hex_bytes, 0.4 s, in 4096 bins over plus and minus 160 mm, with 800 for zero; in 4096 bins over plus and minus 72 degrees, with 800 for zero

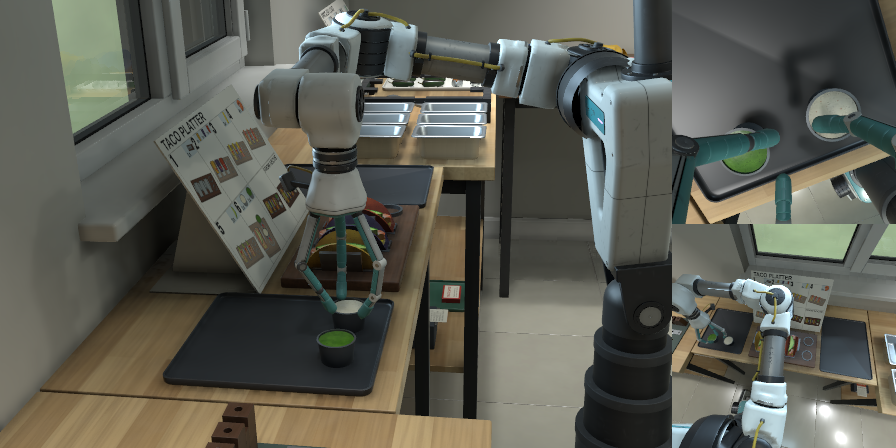R -18 545 1099, -1 100 0, 90 1 44, 43, tips 0 -11 199, 31 18 200, -33 18 200. Camera 614, -2 36 93, 100 4 0

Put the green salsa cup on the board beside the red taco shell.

6CC7518487EA80C86CC03800800800800800800800800800
